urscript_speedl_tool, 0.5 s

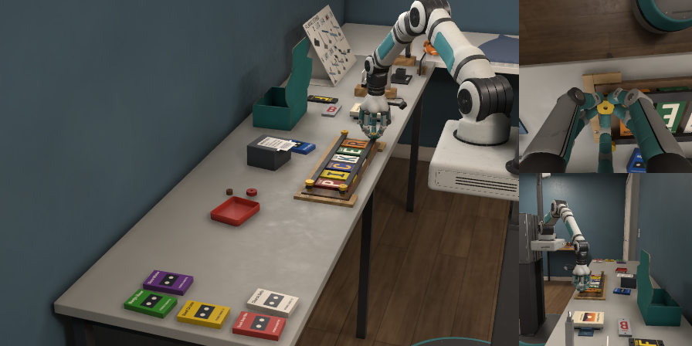R 397 1022 2551, 1 100 0, -98 1 -21, 20, tips 0 -17 146, 17 -5 147, 11 15 146, -11 15 146, -17 -6 146. Base. Camera 1078, 0 42 91, 100 1 0

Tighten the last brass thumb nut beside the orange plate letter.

speedl(in_tool([0.000, 0.000, 0.001, 0.00, -0.01, 1.95]), a=5)
rq_move(246)
set_thumb([0.000, 0.000, 0.000])
set_index([0.000, 0.000, 0.000])
set_middle([0.000, 0.000, 0.000])
set_ring([0.000, 0.000, 0.000])
set_little([0.000, 0.000, 0.000])
set_base([0.000, 0.000, 0.000])
